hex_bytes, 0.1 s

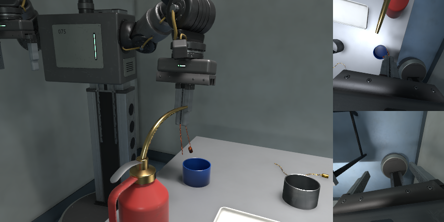R -423 79 759, 0 100 0, -96 0 28, 110. L 32 165 520, -8 99 -14, -89 0 45, 1. Camera 302, 0 27 96, 100 1 0

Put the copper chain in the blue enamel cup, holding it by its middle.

8008008008008008000007E67AF7FC800800800FFF
